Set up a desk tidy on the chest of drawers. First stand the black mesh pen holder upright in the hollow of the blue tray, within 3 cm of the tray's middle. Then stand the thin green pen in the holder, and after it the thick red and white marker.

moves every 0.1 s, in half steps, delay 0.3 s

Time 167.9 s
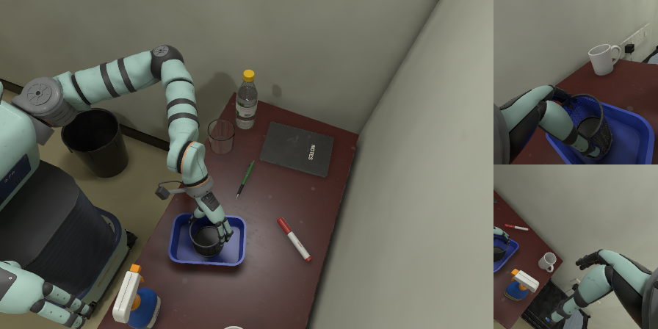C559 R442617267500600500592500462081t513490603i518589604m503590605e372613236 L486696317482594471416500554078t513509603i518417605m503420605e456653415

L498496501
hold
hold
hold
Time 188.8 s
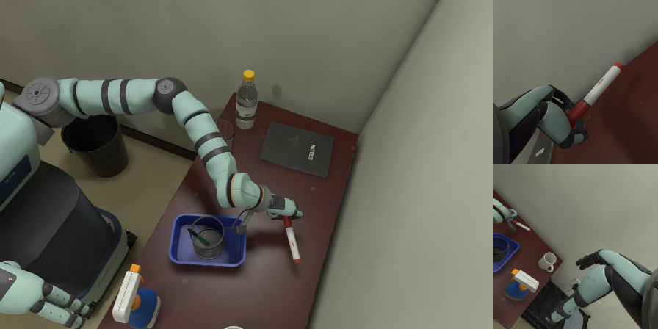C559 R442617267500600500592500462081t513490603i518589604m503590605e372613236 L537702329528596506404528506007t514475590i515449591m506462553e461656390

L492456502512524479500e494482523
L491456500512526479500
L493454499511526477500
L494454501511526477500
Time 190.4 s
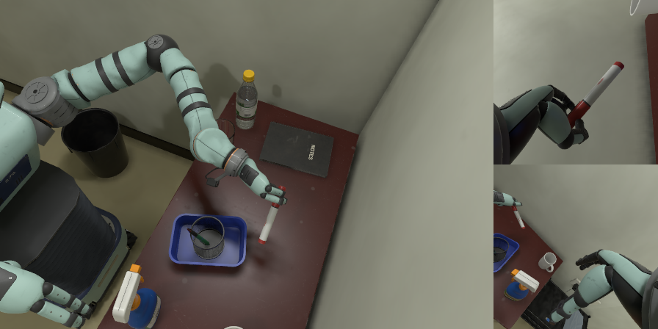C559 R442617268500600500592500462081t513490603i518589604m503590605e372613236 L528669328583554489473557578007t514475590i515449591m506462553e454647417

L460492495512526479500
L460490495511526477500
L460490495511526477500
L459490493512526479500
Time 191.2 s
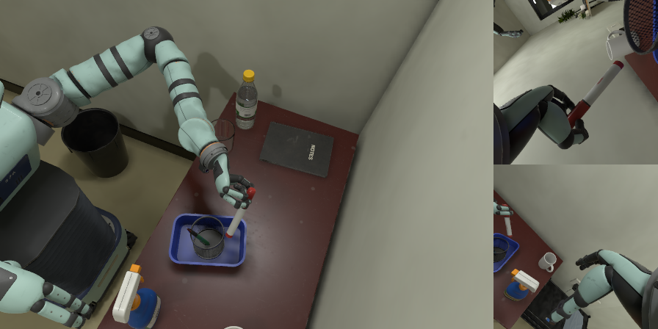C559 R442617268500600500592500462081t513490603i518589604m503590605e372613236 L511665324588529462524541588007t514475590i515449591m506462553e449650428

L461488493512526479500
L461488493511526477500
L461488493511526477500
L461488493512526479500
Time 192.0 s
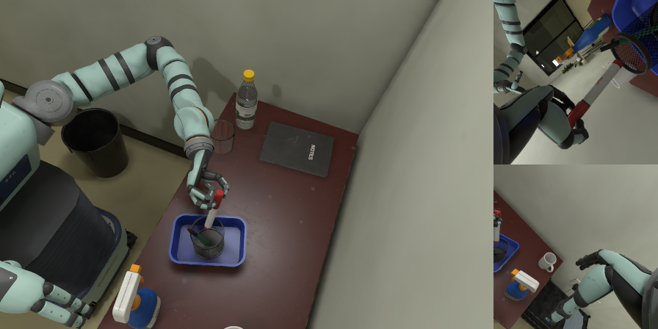C559 R442617268500600500592500462081t513490603i518589604m503590605e372613236 L494661321574511434566510575007t514475590i515449591m506462553e447662433

L488494497502508495500
hold
L497496499
hold
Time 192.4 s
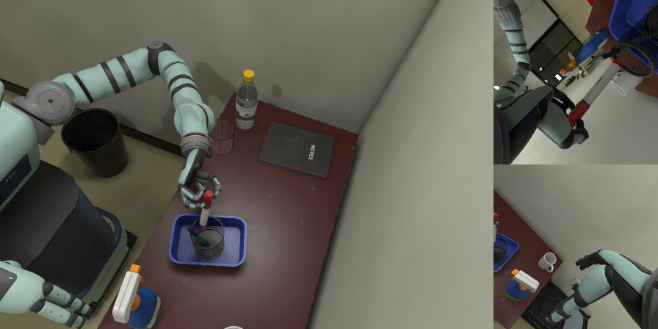C559 R442617268500600500592500462081t513490603i518589604m503590605e372613236 L490660320567508426574500567007t514475590i515449591m506462553e448666433

hold
L497506499
L496518500503500501500
L496536500
L497552499
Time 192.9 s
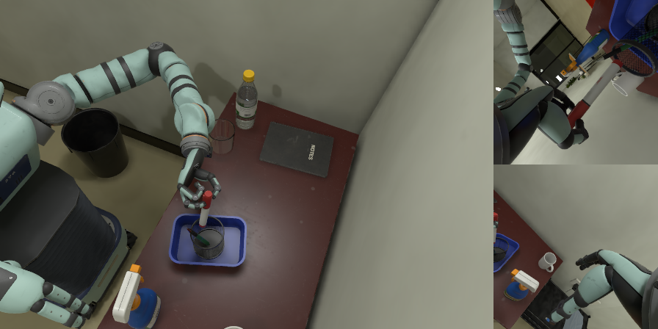C559 R442617268500600500592500462081t513490603i518589604m503590605e372613236 L489660320566508426575500567007t514475590i515449591m506462553e448667433

L497562499500498500500
L498564501
L498560501
L498554501
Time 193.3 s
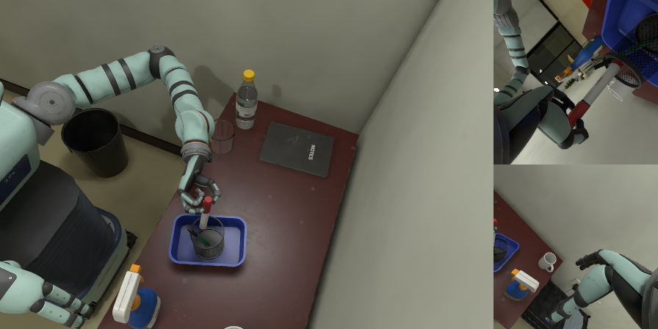C559 R442617268500600500592500462081t513490603i518589604m503590605e372613236 L489668320566509426575500566007t514475590i515449591m506462553e448671433

L497540499
L497526499
L497514499
L497506499
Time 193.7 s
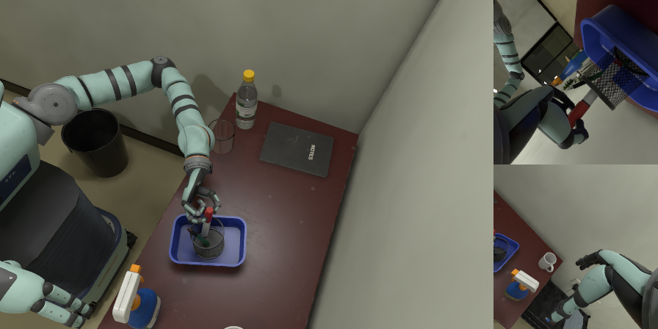C559 R442617268500600500592500462081t513490603i518589604m503590605e372613236 L489682320567509426574500567007t514475590i515449591m506462553e446681433

hold
hold
L498496501
hold
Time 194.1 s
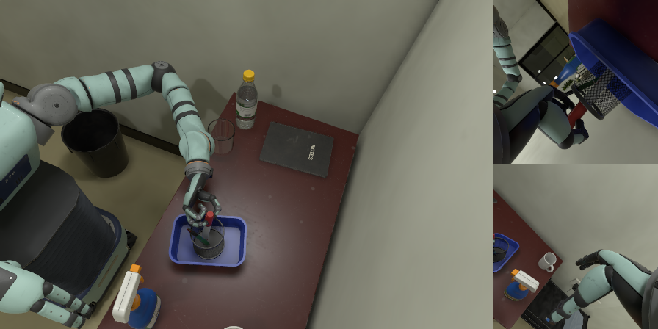C559 R442617268500600500592500462081t513490603i518589604m503590605e372613236 L489687320567509426574500567007t514475590i515449591m506462553e446684433

Lt501498500
Lt500499500i500502500
Lt500501500i500499500
Lt500501499i500498500
Lt500502500i500498499
Lt500503501i500498500
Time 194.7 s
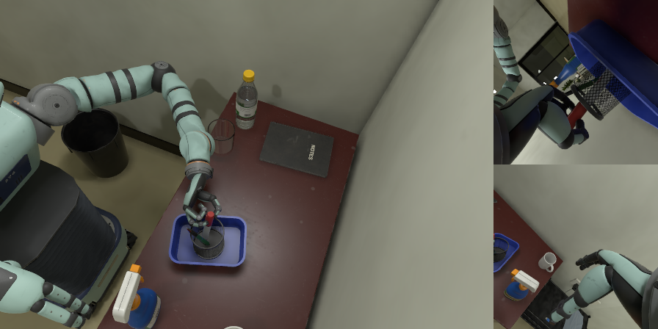C559 R442617268500600500592500462081t513490603i518589604m503590605e372613236 L489687320567509426574500567008t514475591i515449591m506462553e446684433

Lt499506501i499494500m500500501
Lt499506500i499492500m500501505
hold
Lm500500505
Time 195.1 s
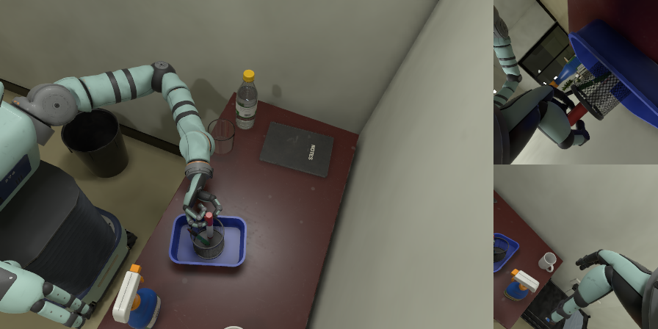C559 R442617268500600500592500462081t513490603i518589604m503590605e372613236 L489687320567509426574500567011t514477591i515446591m506462553e446684433

Lm500500505
hold
Lm500501504
hold
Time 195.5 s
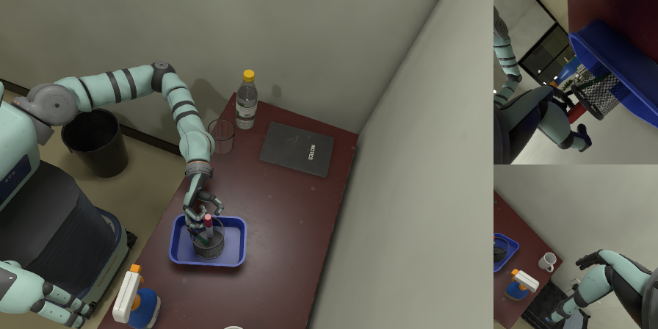C559 R442617268500600500592500462081t513490603i518589604m503590605e372613236 L489687320567509426574500567020t513483591i514439591m506463557e446684433

hold
L495490503
L491480504
L488466508
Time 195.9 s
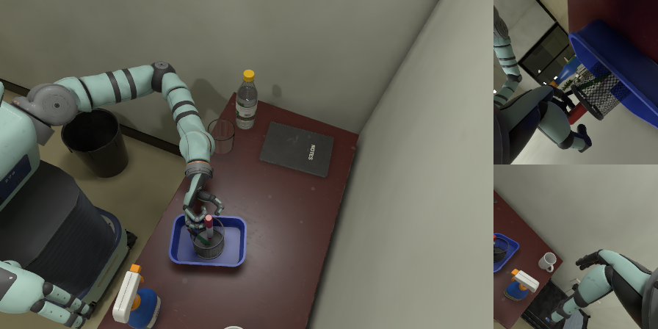C559 R442617268500600500592500462081t513490603i518589604m503590605e372613236 L489687320567509426574500567020t513483591i514438591m506464562e446684433

L487454511
L487440511
L489424510499502498500
L490414507
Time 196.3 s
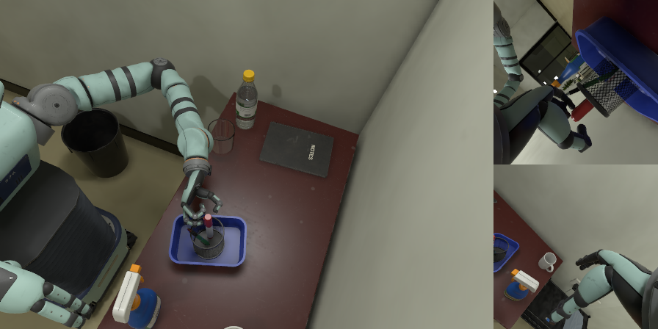C559 R442617268500600500592500462081t513490603i518589604m503590605e372613236 L488683321567509426574500567020t513483591i514438591m506464563e445681435

L491414504
L495422503
L496436502
L497452499
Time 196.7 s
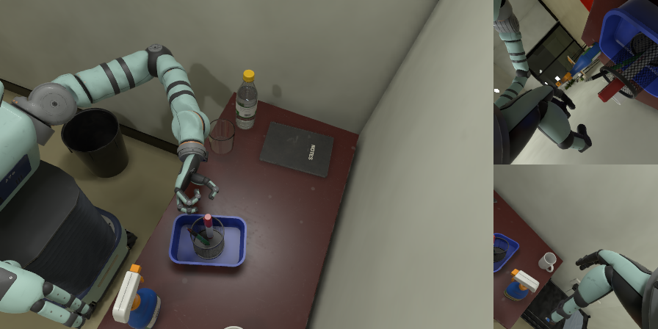C559 R442617268500600500592500462081t513490603i518589604m503590605e372613236 L486668323566508426575500567020t513483591i514438591m506464563e445670437

L497468499
L497484499500500500500
hold
hold
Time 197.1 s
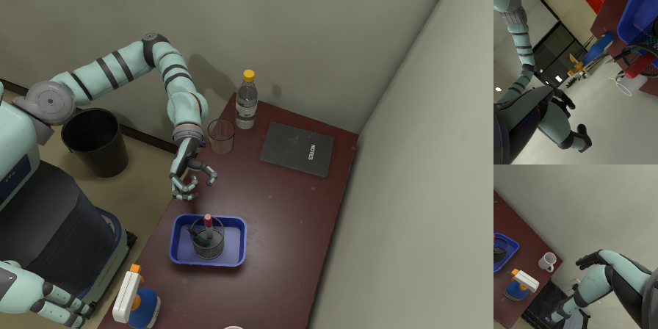C559 R442617268500600500592500462081t513490603i518589604m503590605e373613236 L486655323566508426575500567020t513483591i514438591m506464563e445662436

hold
hold
hold
hold
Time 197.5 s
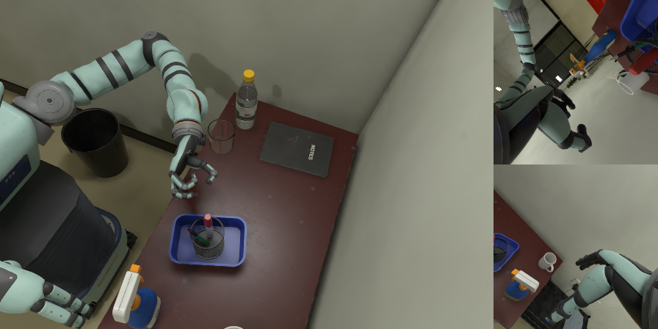C559 R442617268500600500592500462081t513490603i518589604m503590605e373613236 L486653323566509426575500567020t513483591i514438591m506464563e445661436

hold
hold
hold
hold
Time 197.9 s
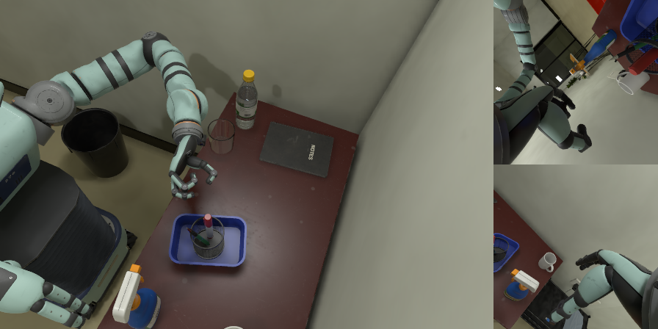C559 R442617268500600500592500462081t513490603i518589604m503590605e372613236 L486653323566508426575500567020t513483591i514438591m506464563e445661436

hold
hold
hold
hold
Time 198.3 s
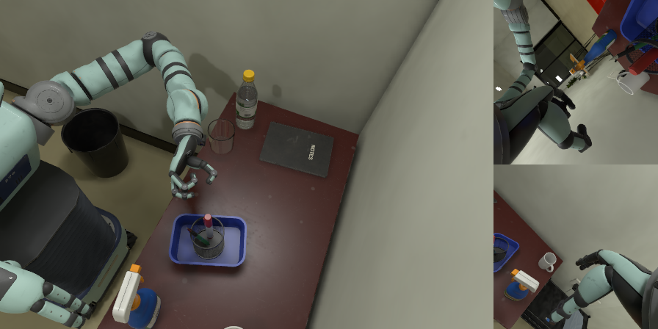C559 R442617268500600500592500462081t513490603i518589604m503590605e372613236 L486653323566508426575500567020t513483591i514438591m506464563e445661436

done
